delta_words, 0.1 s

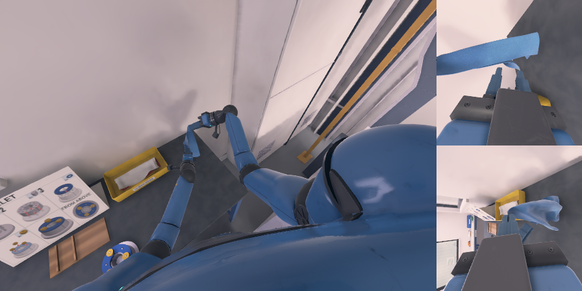R -139 625 567, -87 49 3, 43 74 52, 2. L -182 773 501, -18 44 88, -16 87 -47, 32. Base. Camera 906, 0 81 58, 100 0 0

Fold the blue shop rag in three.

R right 0 tipaway 0 close 1 B500500500
